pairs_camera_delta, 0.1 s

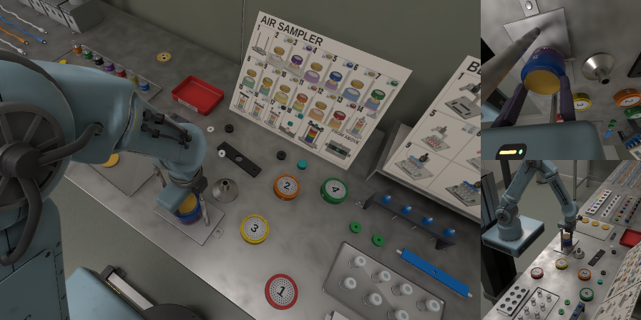R -116 77 624, -3 52 86, 54 -71 45, 54. Base. Camera 664, 4 -52 -86

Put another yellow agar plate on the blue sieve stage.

position x=+0 y=+0 z=+0 rotation rx=+0.0 ry=+0.1 rz=+0.1 grip=+15 | base forward=+0 left=+0 turn_left=+0.0
